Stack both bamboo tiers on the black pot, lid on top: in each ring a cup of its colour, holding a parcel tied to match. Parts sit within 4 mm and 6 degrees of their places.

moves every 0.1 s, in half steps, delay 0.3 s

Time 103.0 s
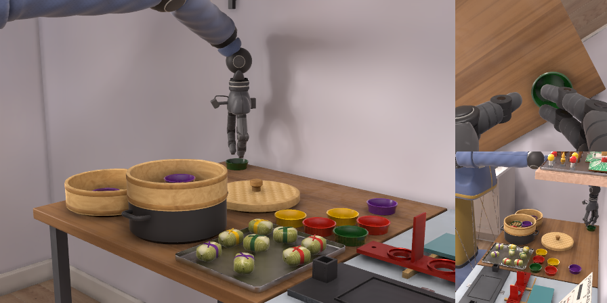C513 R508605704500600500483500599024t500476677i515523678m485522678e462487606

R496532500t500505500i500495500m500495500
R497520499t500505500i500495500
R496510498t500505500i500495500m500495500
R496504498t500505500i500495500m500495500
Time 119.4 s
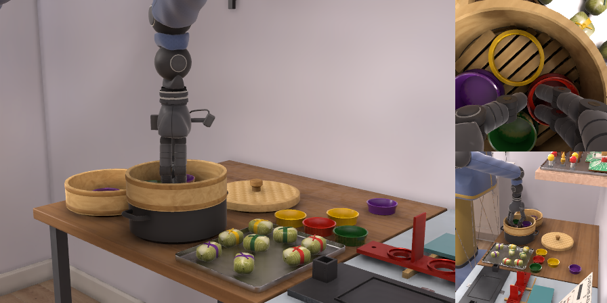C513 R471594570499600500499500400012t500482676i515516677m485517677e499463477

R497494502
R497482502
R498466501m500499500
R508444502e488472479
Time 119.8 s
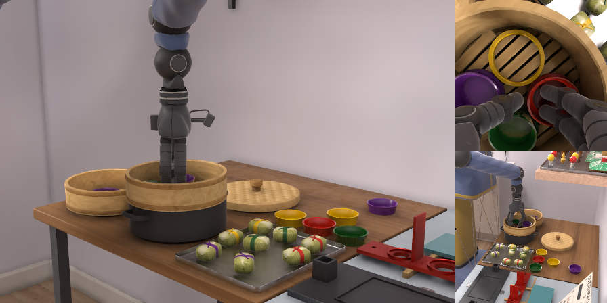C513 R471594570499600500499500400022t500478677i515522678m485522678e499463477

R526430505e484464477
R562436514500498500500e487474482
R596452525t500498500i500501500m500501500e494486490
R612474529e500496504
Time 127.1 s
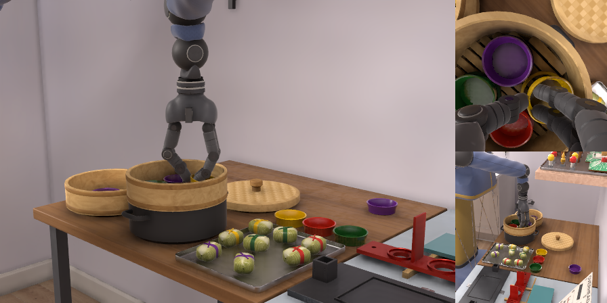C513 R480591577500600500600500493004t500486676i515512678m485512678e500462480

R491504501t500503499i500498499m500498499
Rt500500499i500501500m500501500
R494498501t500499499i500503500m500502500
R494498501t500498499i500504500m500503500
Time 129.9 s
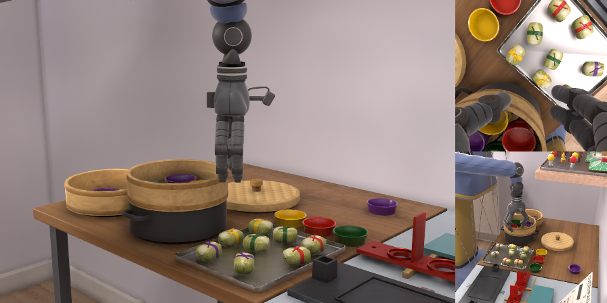C513 R502585553500600500470500405054t500461676i515537678m485538678e492468450

R486562485500550500500e502530496
R489542493500534500500
R492522495502520499500
R495508499
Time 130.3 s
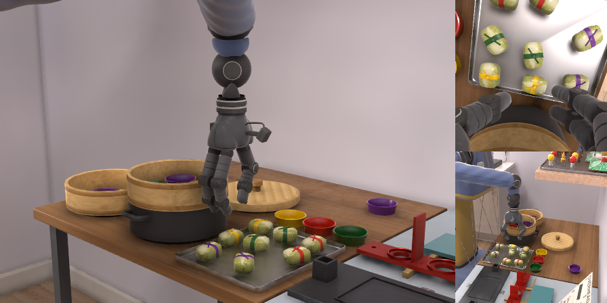C513 R501600549499600500435500424054t500461676i515537678m485538678e493476449

hold
hold
hold
R500506500497500499500
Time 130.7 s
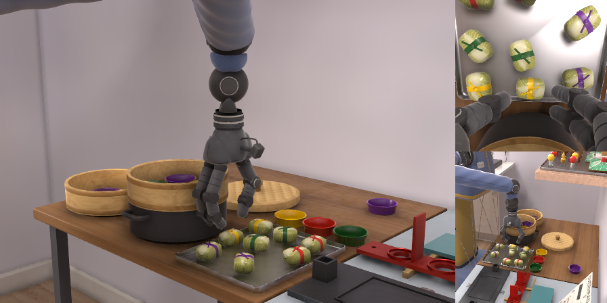C513 R500603549500600501428500430054t500461676i515537678m485538678e493478448

R502518499
R503530501
R503534501t500503500i500496500m500496500
R500530500t500504500i500495500m500495500
R497520499t500504500i500495500m500495500
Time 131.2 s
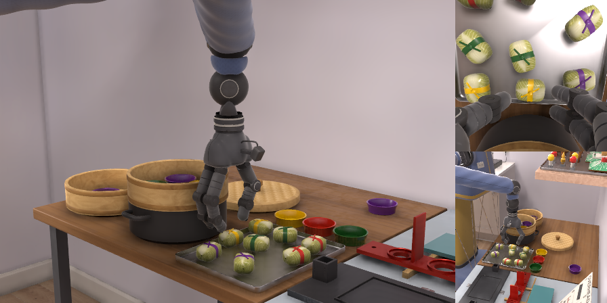C513 R501607549500600500428499430054t500461676i515537678m485538678e494480450

R497510499t500504500i500495500m500495500
Rt500504500i500495500m500495500
Rt500499500i500499500m500499500
Rt500502499i500498499m500498499
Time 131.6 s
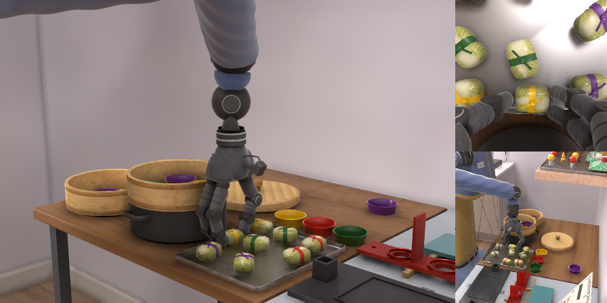C513 R501613549500600499428499430046t500465676i515533678m485533678e495482451

Rt500506499i500496499m500496499
Rt500507499
Ri500496499m500496499
R496484500t500506499i500495499m500495499e498490501
R496464500
R497434502m500494499
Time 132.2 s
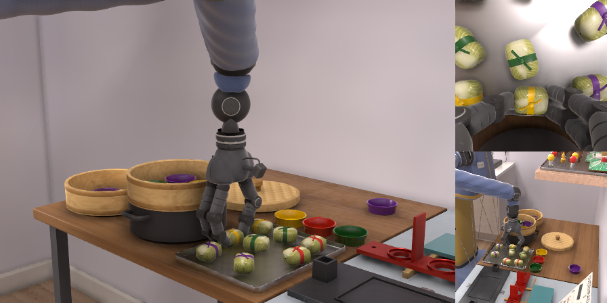C513 R501613549500600500428500430041t500467676i515531678m485531678e495482451

R498408501499498498500i500495499
R499388505499494498500e487460487
R497380511498490501500e489452493
R490388527498482501500t500506499i500495499e495452512
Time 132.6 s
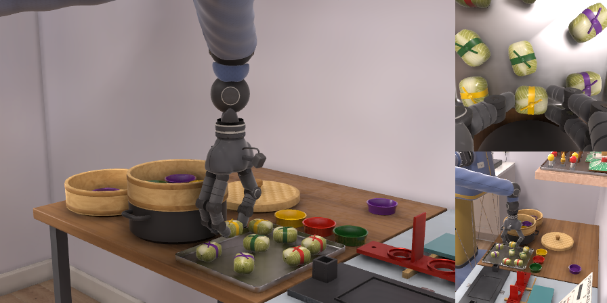C513 R501603549500600500428500430040t500468676i515530678m485530678e493477448

R477408548498474501500e504448535
R458442574498466501500e511432570
R443476588498464501500e517440592
R443502585500466500500e520470593
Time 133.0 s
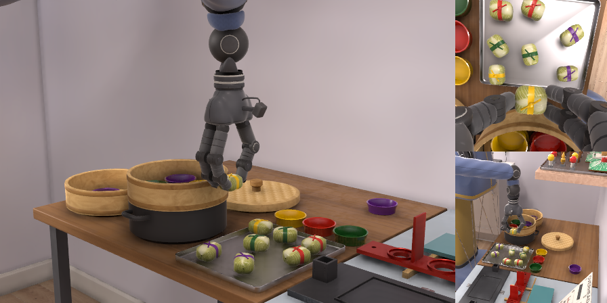C513 R499577555501600500439500421038t500468676i515529678m485529678e492465451

R452522572500472500500e521494578
R468524547501480502500e516506554
R480514528501488502500
R491504512
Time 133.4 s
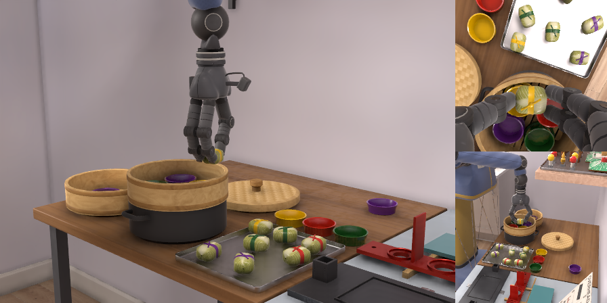C513 R489576571501600499458499409037t500469676i515528678m485528678e496456472

R495500503502498499500t500506498i500495499m500495499
hold
hold
R498512501501500502500
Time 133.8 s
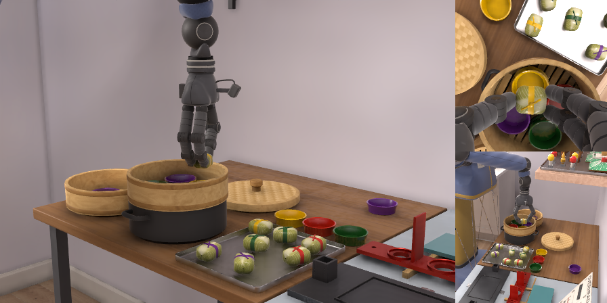C513 R486579576500600499466499406037t500469676i515528678m485528678e497456476

R498528501
R498536501
R498536501
R497530499
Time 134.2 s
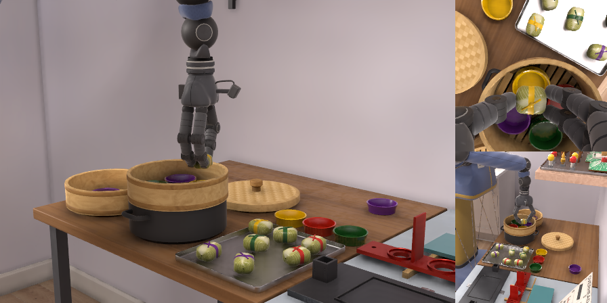C513 R486581576500600500466500406036t500469676i515528678m485528678e498459476

R496518500t500504499i500497499m500497499
R496506500t500501500i500499500m500499500
Rt500499500i500501500m500501500
Rt500498500i500502500m500502500
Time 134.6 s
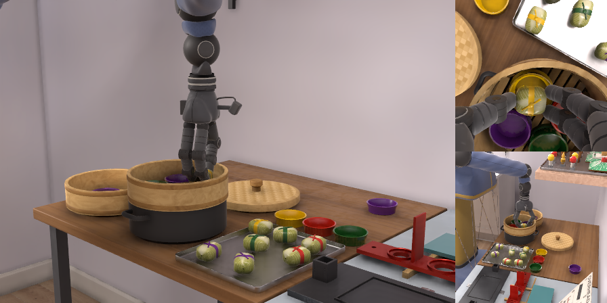C513 R486589576500600500466500406036t500469676i515528678m485527678e500463478

Rt500497500i500504500m500504500
Rt500496500i500504500m500505500
Ri500506500m500506500
Rt500497500
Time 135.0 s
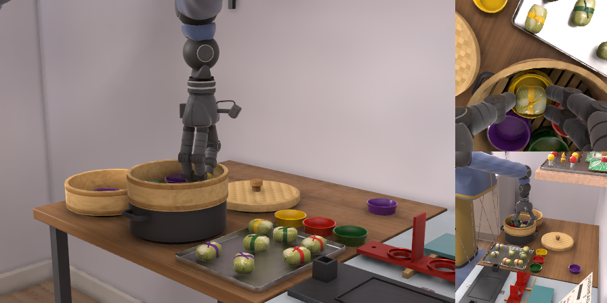C513 R486590576500600500466500406040t500467676i515529678m485529678e500463478

hold
hold
hold
hold
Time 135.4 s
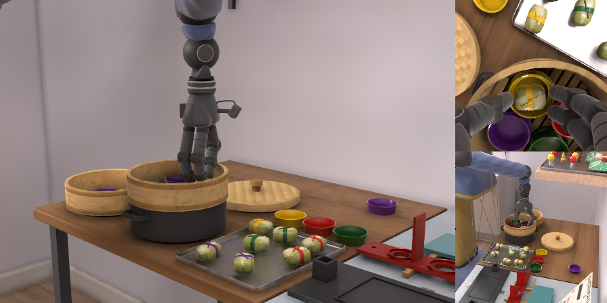C513 R486590576500600500466500406051t500463676i515536678m485536678e500463478

hold
R497494502502498499500t500504500i500496500m500496500
R497494502502488499500i500495500m500495500e497494495
R497496502499480498500t500504500i500495500
R497496502499486498500t500501500i500499500m500499500
Rt500503500i500498500m500498500
Rt500501500i500499500m500499500
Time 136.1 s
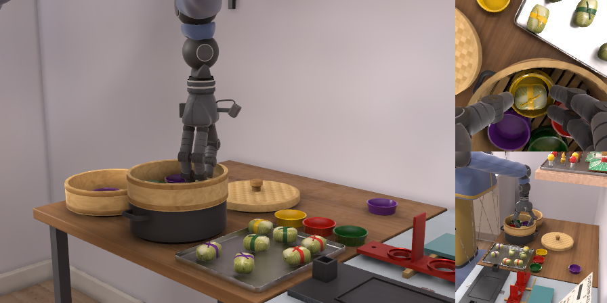C513 R486589576500600501472500404044t500466676i515532678m485532678e499461478

Rt500502500i500498500m500498500
Rt500504500i500495500m500496500
Rm500496500
Rt500504500i500495500m500496500
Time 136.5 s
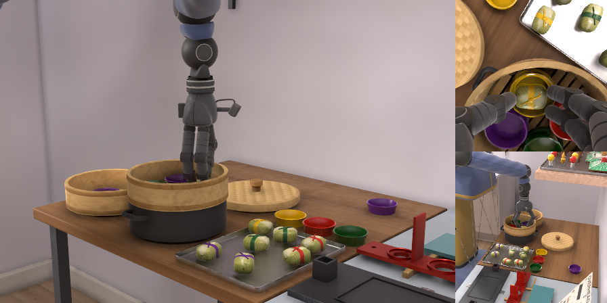C513 R485589577500600500476500403040t500468676i515530678m485530678e499461478

Rt500504500i500495500m500496500
Rt500504500i500496500m500496500
Rt500504500i500495500m500496500
Rt500504500i500501500m500496500
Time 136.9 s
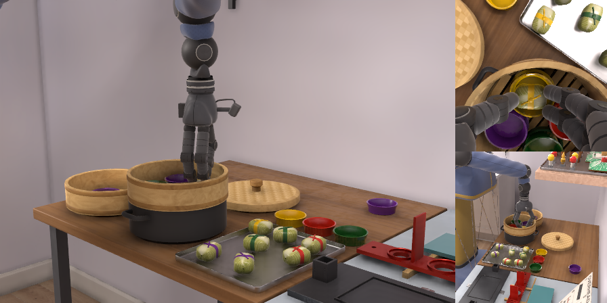C513 R485589577500600500476500403029t500473676i515524678m485525678e499461478

Rt500504500i500501500m500501500
Rt500504500m500501500
Rt500505500
Rt500505500
Rt500505500
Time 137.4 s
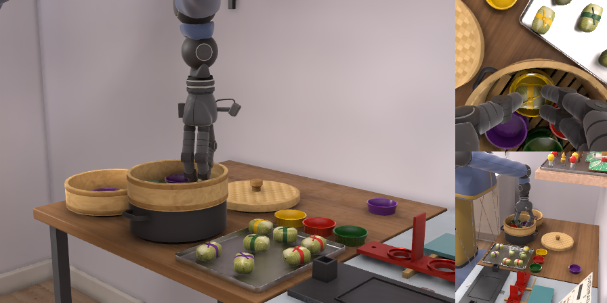C513 R486589577500600500476500403023t500479677i515524678m485525678e499461478

Rt500503500
Rt500503498i500497499m500496499
hold
hold
R499498498
R500498496
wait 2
